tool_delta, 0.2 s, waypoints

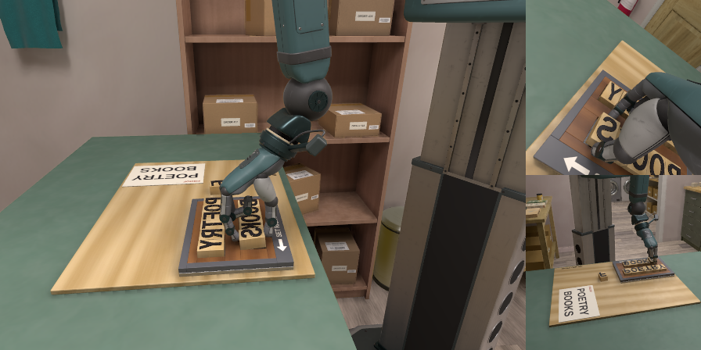R -21 311 487, 10 98 -16, -99 8 -9, 25, tips 14 18 125, 15 71 126, 6 44 66. Base. Camera 359, 0 39 92, 100 0 0

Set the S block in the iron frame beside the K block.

R499498504493502499485t501507499i501494499m500500500 B500500500
